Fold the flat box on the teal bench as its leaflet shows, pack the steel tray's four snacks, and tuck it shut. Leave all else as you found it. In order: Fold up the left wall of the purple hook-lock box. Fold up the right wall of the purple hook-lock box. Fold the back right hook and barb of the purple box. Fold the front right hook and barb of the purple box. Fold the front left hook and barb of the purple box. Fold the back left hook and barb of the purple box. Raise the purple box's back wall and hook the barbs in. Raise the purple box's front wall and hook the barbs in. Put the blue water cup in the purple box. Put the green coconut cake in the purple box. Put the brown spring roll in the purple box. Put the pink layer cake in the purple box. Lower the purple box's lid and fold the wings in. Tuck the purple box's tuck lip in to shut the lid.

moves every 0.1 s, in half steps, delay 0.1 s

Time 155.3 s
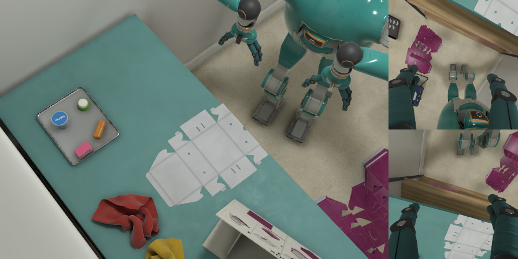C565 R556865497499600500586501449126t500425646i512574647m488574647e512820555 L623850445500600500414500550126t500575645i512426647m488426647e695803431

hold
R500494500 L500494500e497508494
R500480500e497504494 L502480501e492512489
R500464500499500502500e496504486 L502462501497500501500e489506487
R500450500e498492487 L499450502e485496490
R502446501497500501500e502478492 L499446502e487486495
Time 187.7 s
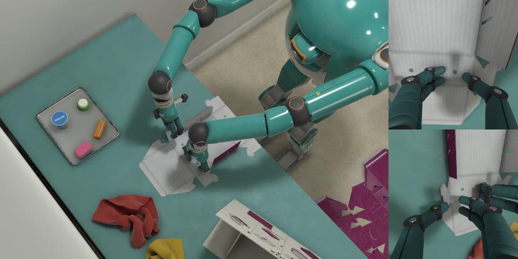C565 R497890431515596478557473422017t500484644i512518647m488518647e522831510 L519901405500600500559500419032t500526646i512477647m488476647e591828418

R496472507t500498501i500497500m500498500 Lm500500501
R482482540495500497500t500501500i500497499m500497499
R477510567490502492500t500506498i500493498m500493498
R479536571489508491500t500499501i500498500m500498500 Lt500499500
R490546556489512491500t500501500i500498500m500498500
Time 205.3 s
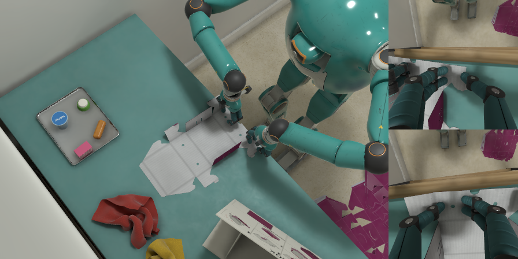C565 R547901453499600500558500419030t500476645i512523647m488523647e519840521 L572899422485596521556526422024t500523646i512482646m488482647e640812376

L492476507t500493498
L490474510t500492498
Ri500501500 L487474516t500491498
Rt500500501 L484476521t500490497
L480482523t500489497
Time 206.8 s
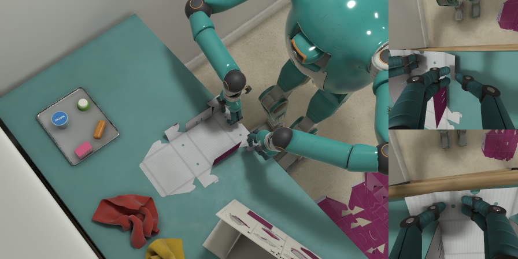C565 R547901453499600500558501419029t500477646i512523646m488523647e519839521 L570892415480593530551536422008t500512644i512486646m488487646e648811374

hold
Rt500498501 L499502497
Rm500501500 L499502497
hold
hold
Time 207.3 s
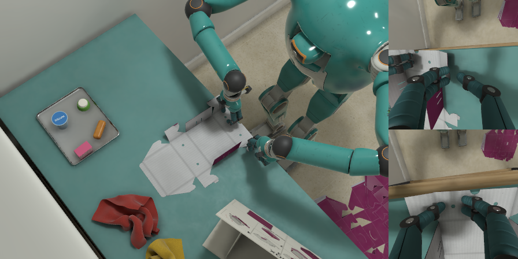C565 R547901453499600500558501419030t500476645i512523646m488522646e519839521 L570894413480593532549538421012t500515645i512486646m488486646e649812374

hold
L497512501
L495522504500502500500
Ri500499500 L492522510
Rt500498501 L489514512498500499500
L491508509487500491500
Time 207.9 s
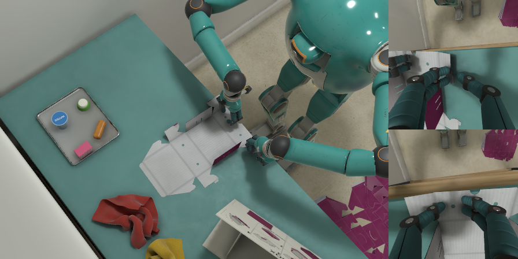C565 R547901453499600500558501419030t500476645i512523646m488523646e519839521 L569898415480593532548537421012t500515645i512486646m488486646e647814374

L494506506475500484500
Rt500498501 L496506503469500481500
L496508503468498480500
L497510501469498481500e434480528
L496512503473500483500i500501500
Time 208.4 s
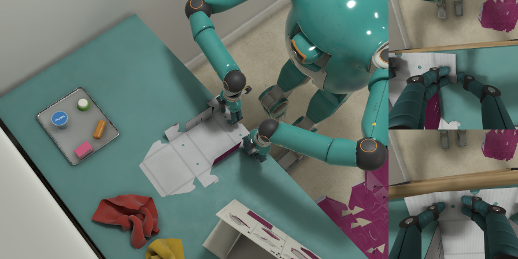C565 R547901453499600500558501419030t500476645i512523646m488523646e519839521 L569899416495599509552510415013t500516646i512486646m488486646e634811378

L495508504482500490500
L493504508493500496500
Ri500500501 L490500510
Rm500501501 L489500512i500499501
Ri500501501 L491500509505500503500
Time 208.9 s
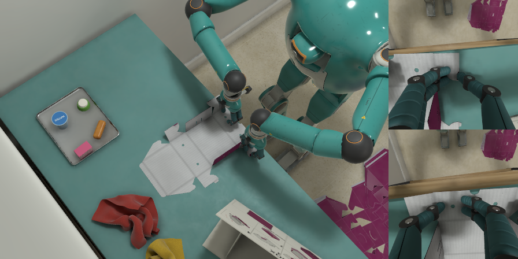C565 R547901452499600500558501419030t500476645i512522647m488523646e519839521 L567900417501600498553498415012t500516646i512487646m488486646e625809383

L494500506511500506500
L497504501514500508500
L498506499516502509500t500499499
L498506499511500506500
Ri500502500 L497506501505500503500
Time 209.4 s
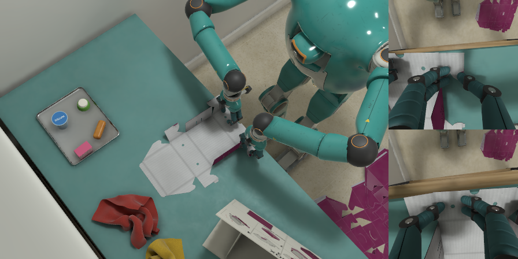C565 R547901452499600500558500419030t500476645i512522647m488523647e519839521 L566900418495600508552509415012t500516645i512486647m488486646e628811381

L500502500507500504500
Rm500502500 L503496495510500508500t500498500
L505492491512500507500
L505490491514500508500
L504484493516500509500t500500501
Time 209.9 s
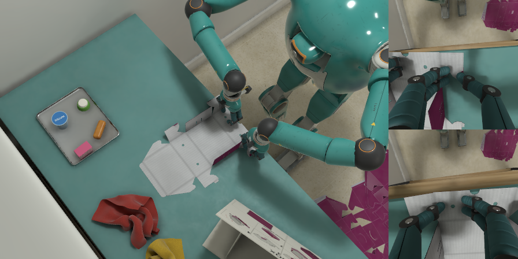C565 R547901453499600500558500419030t500476645i512523647m488523647e519839521 L567899418491598515552518416011t500514645i512486647m488486646e633812378

L508480493516500509500t500504500i500497499m500497500
L526490494515494510500t500504500
Rt500498502 L544506499515486510500
L531518501515488510500i500499500
L507522504512496507500
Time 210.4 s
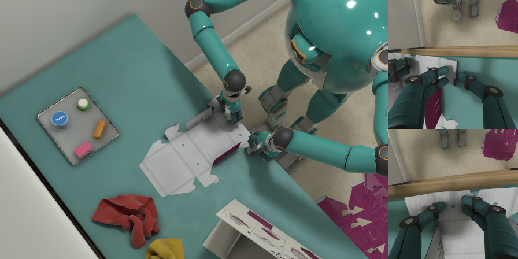C565 R547901453499600500558501419031t500476645i512523647m488524647e519839521 L574897417480594528554534423018t500518645i512483646m488483646e647812374

Rm500499500 L492518510507500504500e498508499
Ri500499500 L488506514
L488490514
L489478512
L487474516497500496500
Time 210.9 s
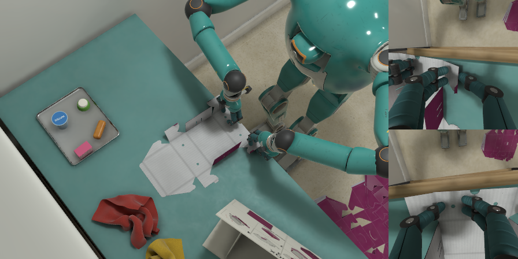C565 R547901453499600500558501419030t500476646i512523647m488523647e519839521 L572898420477592531554539425018t500518645i512483646m488483646e648814374

Rt500498501 L483476523494500494500
L477484529490500492500
L473492533487500491500
L472502535485500490500
L478508527487500491500
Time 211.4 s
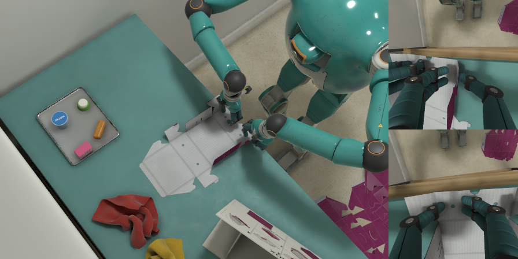C565 R547901453499600500558501419030t500476646i512523647m488523647e519839521 L567893427483596524556529422018t500518645i512483646m488483646e638811377

L506506489498500499500e505494498
R500512500 L533496452510500508500t500501500i500499500m500499500e571494475
R502492496t500497501 L541474443515500510500e593490471
R503472486 L530458453511500506500e573482483
R508466456t500499500 L517470443502500501500
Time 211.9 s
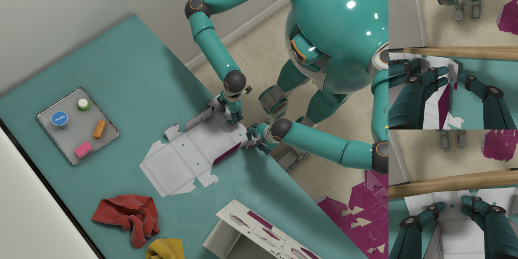C565 R547900452500600501558501419031t500475646i512523647m488523647e519839521 L571890421481594527555533423019t500519645i512483646m488482646e643809375

R511478431t500501499 L506494430496500498500
R481492426t500502499 L478510424496500495500
R441498433e517482461 L444514428
R419502440 L424516440496500498500
R418502441 L418514446496500498500
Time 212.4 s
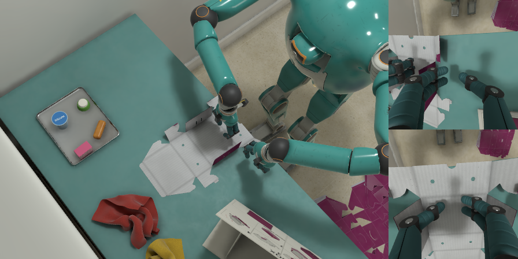C565 R540895435500600500558500419030t500476645i512523647m488523647e523835509 L565890402482595525556530423020t500519645i512482646m488482646e647809374

R421502440 L421514445e427522521
R423500441 L422514446498500499500
R434502450 L432512458
R447502459497500501500 L443512471
R454502463 L449510477497500501500
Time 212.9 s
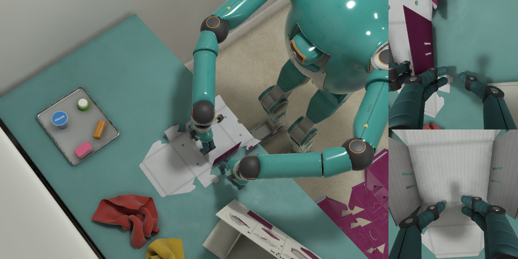C565 R520896421501600501558500419030t500476645i512523647m488523647e532832495 L545893390484596524556529422020t500519645i512482646m488482646e628816380

R450506484 L444512481
R439514519 L433518488
R440520538 L436518497
R465522526 L461510501
R492522507
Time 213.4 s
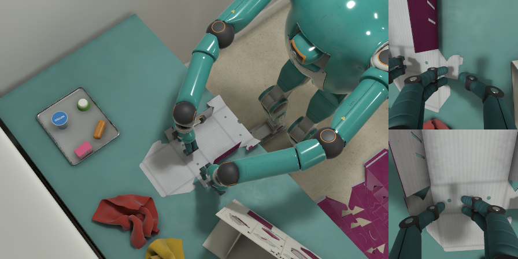C565 R506898423500600500558500419030t500476645i512523647m488523647e536831490 L530897387484596523556528422020t500519645i512482646m488482646e611824392

R504518497 L502500496497498501500
R503514499
R499512502
R499514502
hold
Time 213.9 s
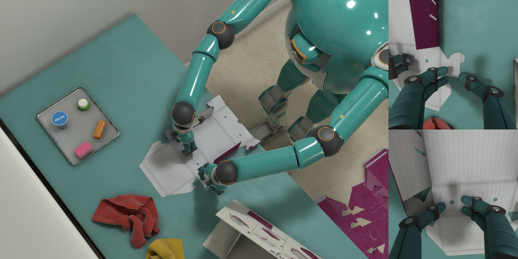C565 R506901423500600500558500419029t500477645i512523647m488523647e537833491 L530896387484596522556527422020t500519645i512482646m488482646e609824393

R500514500t500499501
hold
hold
L499514502
Rt500498502 L500524504
Ri500501500 L494520511
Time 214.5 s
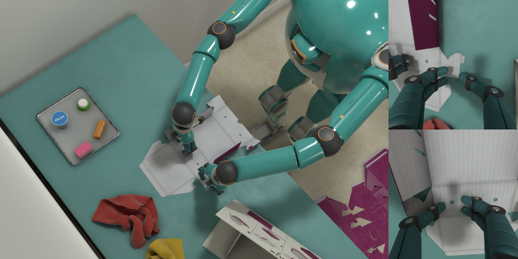C565 R506901423499600500558500419029t500477645i512523647m488523647e537833490 L530898387484596522556527422020t500519645i512482646m488482646e609825393

L489508512
L489502512
L490502510
L493500508
Rt500497502i500499500 L494498506t500498500
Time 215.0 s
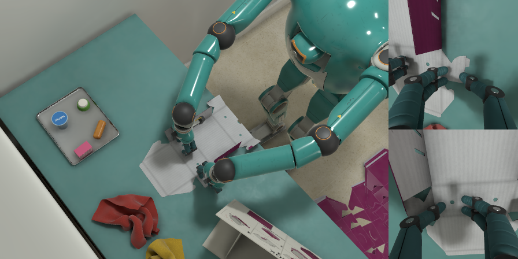C565 R506901423499600500558501419029t500477645i512524647m488523647e537833490 L528900390484596522556527422021t500521645i512482646m488482646e608827395

L495494504t500497500e497488501
L495488504
Rt500497501 L495480504t500495499
R500516500 L493476508t500494498
L490476510t500493498
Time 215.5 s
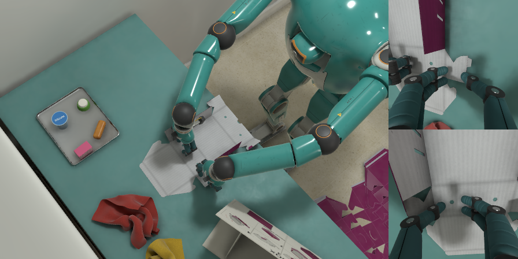C565 R506901423499600500558501419029t500477646i512523647m488523647e537833490 L528897390484596522556527422024t500523647i512482646m488482646e608824395

Rt500497501 L487476516t500492498
Rt500497501 L484480521t500492498
L480482523t500492498
L479490525t500492498
L479492525
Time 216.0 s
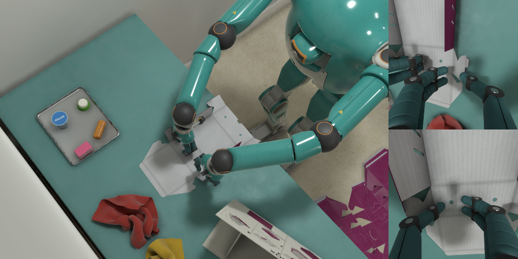C565 R506901423499600500558501419030t500476645i512523647m488523647e537833490 L526890393484596521556527422020t500520645i512482646m488482646e607820396

L491484513t500499500
L505474496502498501500t500502501i500502500m500502500
L532484472505498503500t500499500m500503499
L557510458511498506500t500494498i500506498m500506498e566498443
Rt500496502 L562536461511494509500t500501501i500502500m500502500
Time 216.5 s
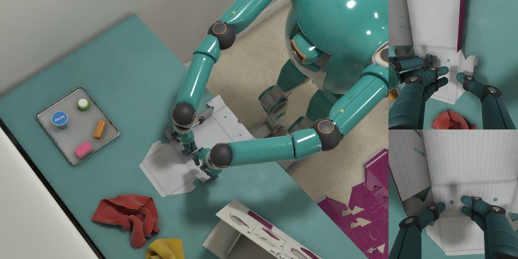C565 R506901423499600500558501419029t500476645i512523647m488523647e537833490 L526886395483596523556529423014t500514644i512483646m488484646e609818394

L550546475510488508500t500499500i500502500m500501500
L529538489507490504500t500494498i500505499m500505499
L510518494504496502500t500499500i500501500m500500501
L501506498t500504502i500499501
L501504498
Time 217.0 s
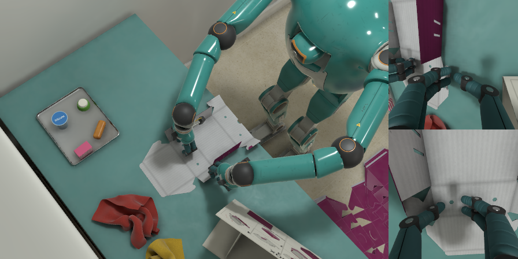C565 R506901423499600500558501419030t500476645i512523647m488523647e537833490 L537894389476593528560537429003t500509643i512489645m488488645e622821384

hold
hold
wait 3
L496502498
hold
hold
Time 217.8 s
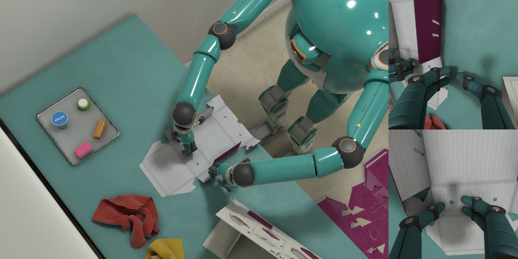C565 R506901423499600500558501419030t500476645i512523647m488523647e537833490 L537894388476593528560537429011t500515646i512487646m488486647e623822383

hold
L494512503
L489522508
L486520513
L486512513
L490508510490500490500
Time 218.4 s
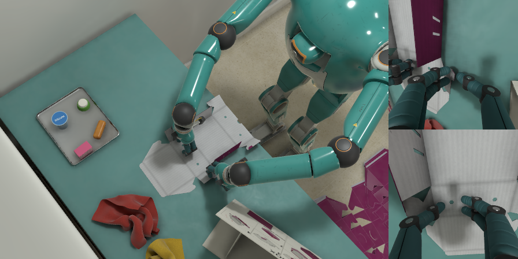C565 R506901423499600500558501419030t500476646i512523647m488523647e537833490 L535897391476593528559537429011t500515646i512487646m488486647e621824385

L493508505477500480500
L494506503471500477500
L496508500472498476500e449478538
L497512501472500476500
L496514503475500479500
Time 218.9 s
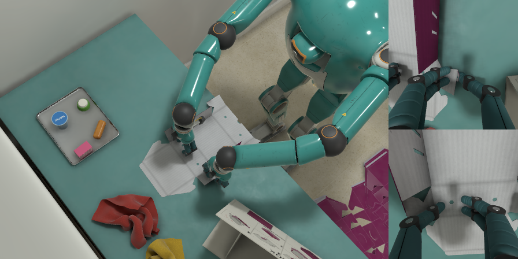C565 R506901423499600500558501419030t500476646i512523647m488523647e537833490 L534899391493599508564511424013t500516646i512487647m488486647e611820392

L493510505484500487500
L491504509
L491500509t500498499
L490500510
L490500510505500503500
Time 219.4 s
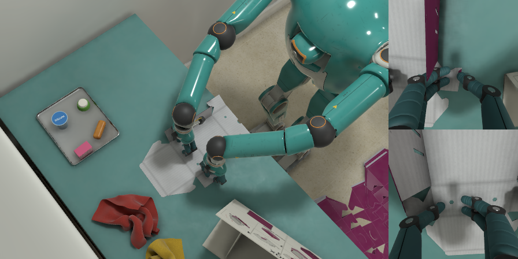C565 R506901423499600500558501419030t500476646i512523647m488523647e537833490 L533900393501600499564498423012t500515646i512486647m488486647e604820399

L494502506510500508500t500501500
L498504499512500511500t500501500
L498504499512500511500
L498506499508500507500
L498504499505500503500
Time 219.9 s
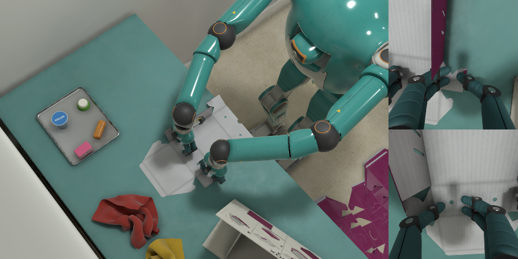C565 R506901423499600500558501419030t500476646i512523647m488523647e537833490 L532901395494600507564509424011t500515645i512486647m488486647e607821396

L502498496507500504500
L504492493510500508500t500500501
L505490491510500508500
L505490491511500509500
L504486493513500509500
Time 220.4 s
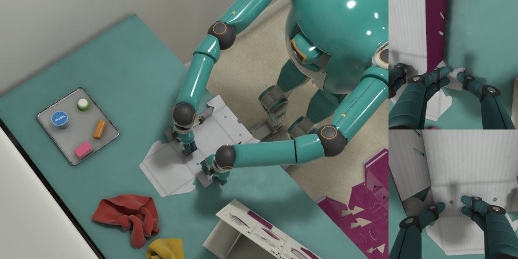C565 R506901423499600500558501419030t500476646i512523647m488523647e537833490 L533899394488598514563518425012t500515646i512486647m488486647e611821392

R499512502t500492501i500504500m500504500 L501480489514500512500t500503500i500496500m500497500
R498492504t500487501i500508500m500507500 L491484484514504512500
R502474505t500490501i500504500m500503500 L482492474513508509500t500503500m500497500
R530468491498498499500t500491500i500507500m500507500 L479496472513510509500t500504500i500496500m500496500
R563478480t500499499m500505500e496488503 L479500475511508509500m500496500
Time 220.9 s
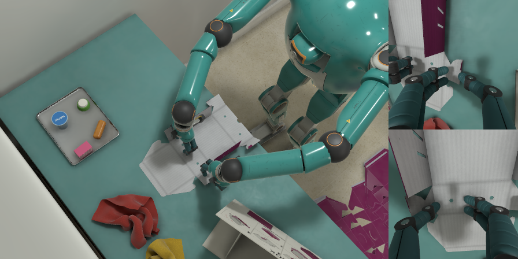C565 R506897423500600500558500419045t500466646i512528647m488528647e535832492 L531895389480594526558533426018t500518646i512483647m488483647e615823389

R575492500t500499499i500506500m500506500e479500522 L488518484508504507500
R570500530t500499499i500505500m500505500e459510550 L493528496
R566510550 L496526503
R567508553t500498500i500503500m500504500
R569508554t500498500i500503500
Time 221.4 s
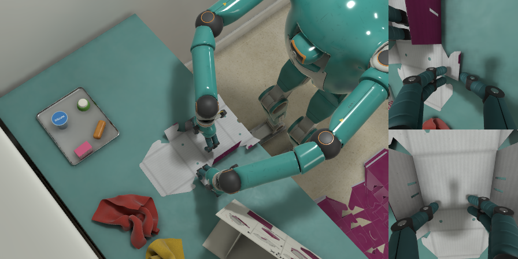C565 R525896428499600499559500419056t500463645i512535647m488535647e528833501 L528899387477592532554539426024t500521646i512480647m488480647e610829393

R566508550
R543514533
R515522510
R502522501503500499500
R501516498
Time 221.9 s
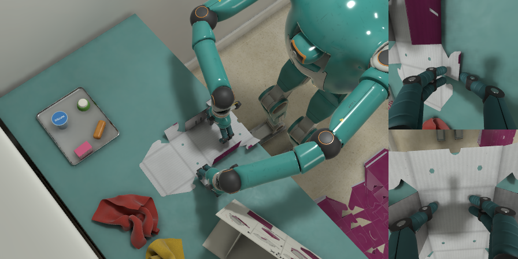C565 R537900436500600499559500419059t500461645i512538647m488537647e523837510 L528899387477592531554539426024t500521646i512480647m488480647e610829393

R500512500
R500510500
R499508502
hold
Rm500501500
hold
Rt500499501
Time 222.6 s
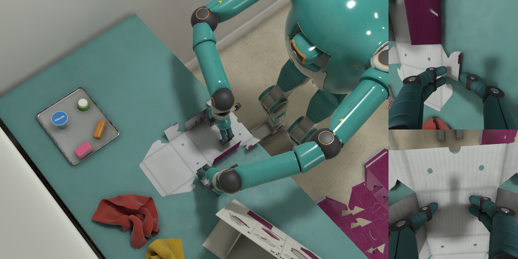C565 R537901436499600500559500419059t500461645i512538647m488538647e524838509 L528899387477592531554539426024t500521646i512480647m488480647e610829393

R500508500
hold
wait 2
L500498500
Rt500499500
hold
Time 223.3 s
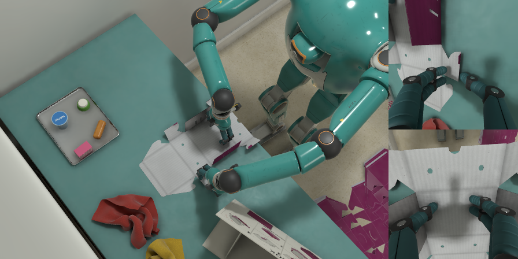C565 R537901436499600500559501419060t500461646i512538647m488538647e524838509 L528898387477592531554539426024t500521646i512480647m488480647e611829393

hold
L499502506
L498500512t500499500i500501500m500501500
L496490511
L492478510t500497499i500503500m500503500
L489474512t500495498i500502499m500503499e495478502
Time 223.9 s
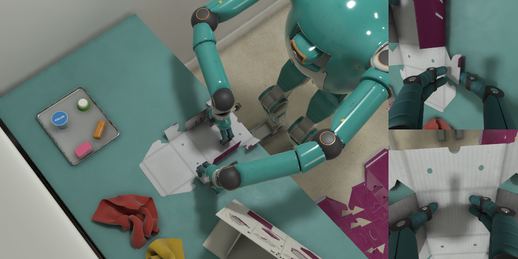C565 R537901436499600500559501419060t500461645i512538646m488538646e524838509 L528897389477592531554539426023t500520646i512481647m488480647e611828392

L489480517t500496500i500503500m500503500
Rt500499501 L491490513497500496500t500498500i500501500m500501500
L493502508492500493500t500497499i500503499m500503499
L494508506490500492500t500497500i500504500m500505500
L493510508492500493500m500504500
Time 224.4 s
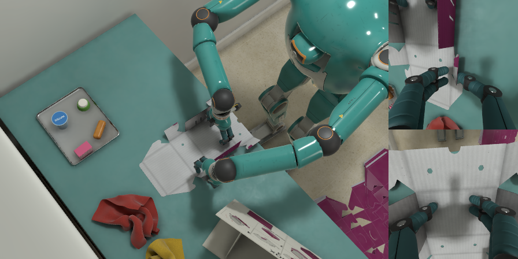C565 R537901436499600500559501419060t500461646i512538647m488538647e524838509 L525894392480594528555535424014t500515645i512484646m488484646e609824394

R497510501 L495506504495500497500t500500501i500500501m500500501
Lt500497499i500502499m500502499
Rt500498500 Lt500494498i500504499m500504499
Lt500496498i500503499m500503499
Lt500497499
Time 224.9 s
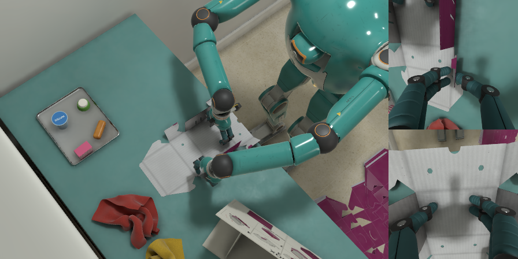C565 R537901436499600500559501419060t500461646i512538646m488538646e524838508 L525895393481595525556531423005t500511644i512489646m488489646e607824396

Lt500498500i500502500m500502500
Lt500498500
hold
Lt500498500i500502500m500502500
Lt500499500i500501500m500501500
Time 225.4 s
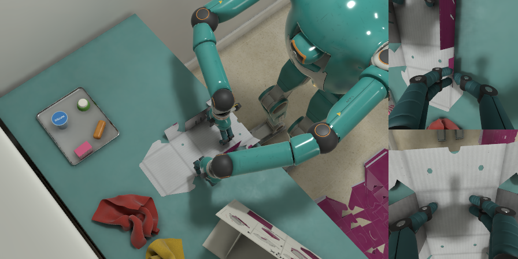C565 R537901436499600500559501419060t500461645i512538646m488538646e524838508 L525895393481595525556531423001t500509644i512491645m488491646e607824396

Lt500498500i500502500m500501500
L500500500t500498499
L508494502505510507500t500497499m500502499
L517486502511520517500i500502499
L522484501512524520500
L521484503509526521500i500503499
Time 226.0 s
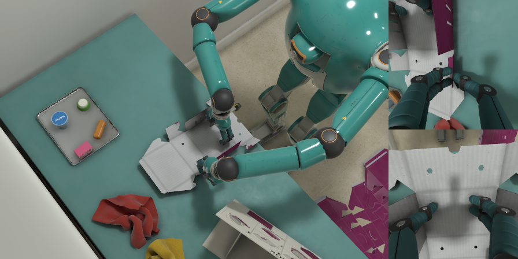C565 R537901436499600500559501419060t500461645i512538646m488538646e524838508 L527893393476592531546539420000t500507644i512491646m488492645e611824392

L519488503506528517500m500501500
L517490502505530516500
Ri500501501 L516492504503532515500
Rt500499501 L516494504499532515500e517500489
Rm500501501 L516496504497532514500m500502500
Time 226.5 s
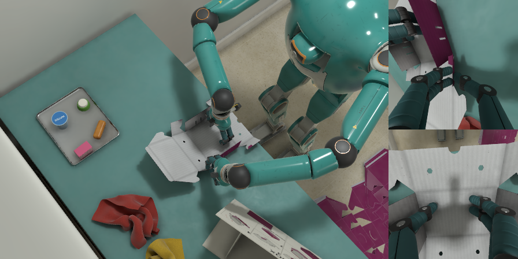C565 R537901436499600500559500419060t500461645i512538647m488538646e524838509 L532890395472586542516548414000t500508644i512491646m488493645e620826385

L516496504497530514500
R499510502i500501500m500499500 L518498505497530514500
L517498507494530515500t500497499i500504498
L520500509490528518500
L521500512487524520500
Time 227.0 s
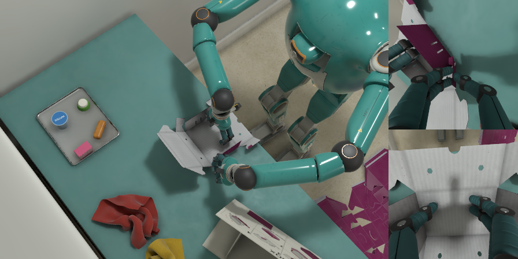C565 R537901436499600500559501419060t500461646i512538647m488538647e524838509 L537889397473585546485543411000t500508644i512491646m488494645e624827383

L523502513482518520500t500496499
L522506514479512521500i500503499e549482477
L518506512480506519500e545480481
L515506510482502515500m500502499
L510504508487502511500i500503499
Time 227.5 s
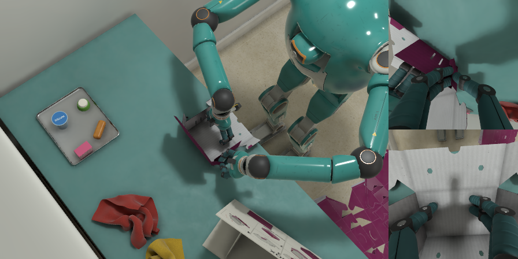C565 R537901436499600500559501419060t500461646i512538647m488538647e524838508 L542889400462586535467523408000t500507645i512492646m488493646e636824377

Rt500498500i500502500 L507504504492502507500
L505502503
L502502501497500501500t500496498
L500500500
L500500500499500502500
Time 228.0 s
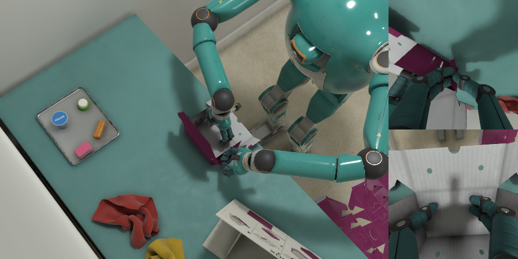C565 R537901436499600500559500419060t500461645i512538647m488538647e524838509 L543890401458586530465516408000t500507644i512493645m488493645e640823376

hold
hold
Lm500503499
R499494502 Lt500493497i500505499m500506498
R498458504i500501499m500500499e491472504 Lt500485491i500511495m500512494
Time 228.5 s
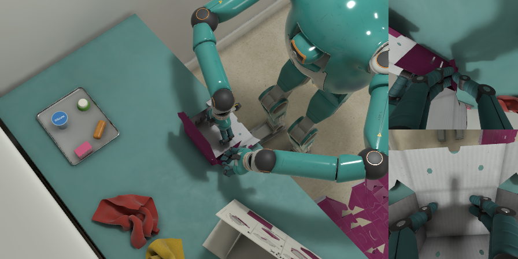C565 R537901436499600500559501419061t500461645i512539647m488538647e524838509 L543890401458585530465515408000t500506644i512493645m488493646e640823375

R499420502498502499500t500501500i500499500 Lt500478487i500516492m500518491
R498406504t500501500m500501500 Lt500479487i500516492
R492420507496496503500m500499500
R472452514490486510500t500509499i500493500m500493500 Li500517491
R454480521484480516500t500501500i500499500m500500501
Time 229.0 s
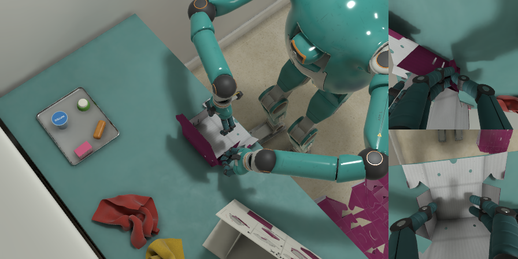C565 R535882437498600497560499420060t500461646i512538647m488537646e521828510 L543890401458585530465515408000t500504643i512494645m488495645e641823375

R448494524482478520500t500508499i500493499m500494500 L499502502499500502500
R448498524482476520500t500501500i500498500m500499500 L501500503498500504500
R449500522483476518500t500506499i500496499m500495499 L504502502496500503500
R443502517484474516500t500501500i500499500m500499500 L504502502496500503500
R435510510488470509500t500505500i500496500m500497500e487498552 L502502501498500504500
